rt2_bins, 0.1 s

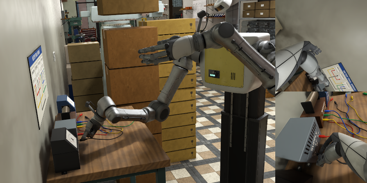R 683 -477 43, 70 -6 -71, -49 -77 -42, 0, tips 18 38 123, 19 60 124, 7 49 68, -11 46 60. L 646 22 540, 19 -98 -8, -95 -20 24, 104, tips 9 10 133, 25 -112 135, 7 -113 135, -11 -113 131. Base. Camera 1360 723 656, -65 -72 -27, -73 68 -6

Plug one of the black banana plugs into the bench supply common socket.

0 129 127 129 128 128 128 255 128 127 128 128 128 128 128 128 128 128 128 128 128 128 128 128 128 128 0 128 128 128 128 128 128 128 128 128 128 128 128 128 128 128
